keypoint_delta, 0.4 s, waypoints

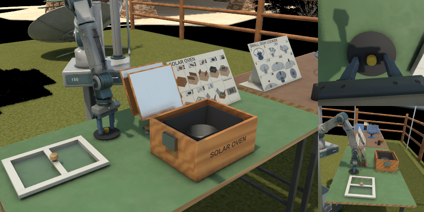R -244 627 1240, -1 100 1, -63 0 -78, 56. Base. Camera 656, -1 39 92, 100 2 0

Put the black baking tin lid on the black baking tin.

R500502500476501469526501531
